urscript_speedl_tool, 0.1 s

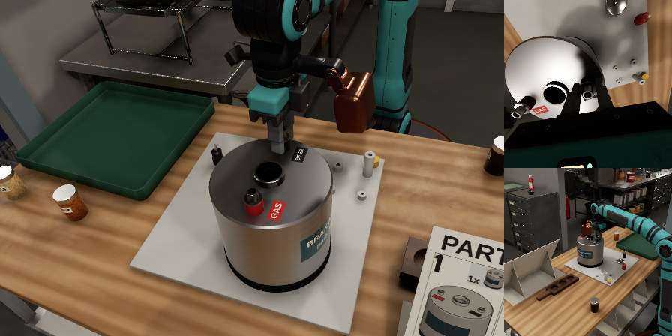R 4 427 498, 0 100 0, 47 0 88, 27. Base. Camera 652, -8 70 71, 99 11 0

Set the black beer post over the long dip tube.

speedl(in_tool([-0.001, -0.003, 0.000, 0.00, 0.00, 1.99]), a=5)
rq_move(254)
set_base([0.000, 0.000, 0.00])
